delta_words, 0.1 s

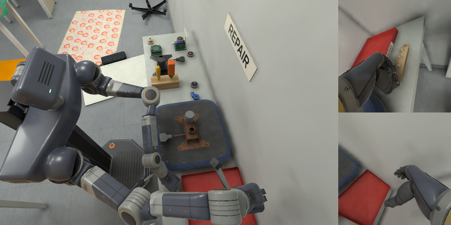R 220 664 56, 0 100 0, 97 0 24, 88, tips 15 -4 124, 21 99 126, 4 99 125, -12 99 122, -28 99 105. L -17 1024 120, 3 100 -3, -74 4 67, 1, tips 17 -34 106, 19 -56 108, 6 -44 69, -10 -40 62, -22 -39 56. Base. Camera 1039, -2 87 49, 100 2 0

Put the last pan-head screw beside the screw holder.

R right 0 tipaway 0 close 1t500500500m500500500r500500500l500500500 L left 1 down 4 away 1 close 1t500499499i500502499m500500500r500500501l501500500
